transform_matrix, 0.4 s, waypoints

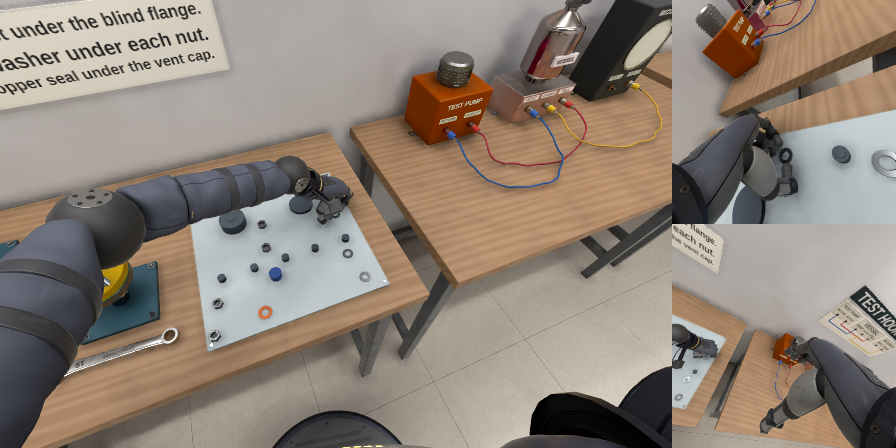R 479 -292 509, 0 0 -100, 100 0 0, 96, tips 15 -12 123, 21 106 124, 4 106 125, -13 107 122, -28 104 102. L 614 -95 -4, 0 0 -100, -59 81 0, 17, tips 17 -25 107, 17 -69 108, 6 -44 74, -10 -40 66, -22 -39 60. Camera 124 -13 602, 60 -10 -79, -17 -99 0
right matrix: 0.000 1.000 -0.001 0.479 1.000 0.000 0.000 -0.292 0.000 -0.001 -1.000 0.509; gripper: 0.096; thumb: 0.015 -0.012 0.123; index: 0.021 0.106 0.124; middle: 0.004 0.106 0.125; ring: -0.013 0.107 0.122; little: -0.028 0.104 0.102
left matrix: -0.810 -0.586 -0.003 0.614 -0.586 0.810 0.001 -0.095 0.002 0.003 -1.000 -0.004; gripper: 0.017; thumb: 0.017 -0.025 0.107; index: 0.017 -0.069 0.108; middle: 0.006 -0.044 0.074; ring: -0.010 -0.040 0.066; little: -0.022 -0.039 0.060

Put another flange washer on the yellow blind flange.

right matrix: 0.002 1.000 -0.001 0.479 1.000 -0.002 0.000 -0.292 0.000 -0.001 -1.000 0.509
left matrix: -0.811 -0.586 -0.003 0.614 -0.586 0.811 0.001 -0.095 0.002 0.003 -1.000 -0.004; gripper: 0.009; thumb: 0.017 -0.029 0.107; index: 0.018 -0.061 0.108; little: -0.021 -0.039 0.059
